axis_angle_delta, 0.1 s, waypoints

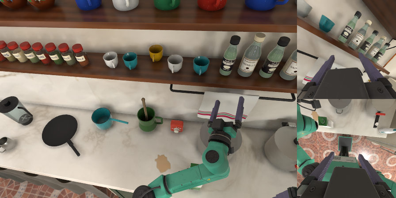R 270 -20 1508, 0 0 -100, 0 -100 0, 80. L 583 118 1500, 97 -22 7, -22 -75 63, 80. Camera 140 282 2076, 58 19 -79, 18 -98 -10

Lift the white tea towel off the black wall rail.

right position: 0.0 -0.1 0.0; rotation: 0.93 -0.35 0.00 0.1
left position: 3.1 -3.0 -6.7; rotation: 0.89 0.43 0.13 26.7
